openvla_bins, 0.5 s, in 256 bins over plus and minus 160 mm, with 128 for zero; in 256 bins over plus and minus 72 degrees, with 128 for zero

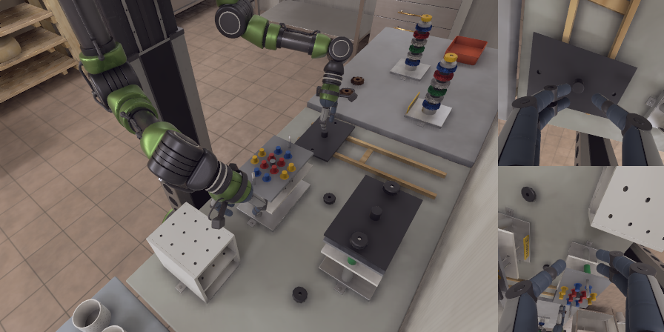R -15 98 709, 19 48 86, -96 -8 26, 44, tips 0 -31 146, 12 30 147, -12 30 146. L 268 -153 1078, 9 68 73, -43 68 -59, 31, tips 0 25 145, 12 -23 146, -12 -23 147. Base. Camera 800, -9 -68 -73

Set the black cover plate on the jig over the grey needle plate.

129 130 128 128 128 128 90 128 128 128 128 128 128 128 128 128 126 132 140 128 128 128 63 128 128 128 128 128 128 128 128 128 129 128 128
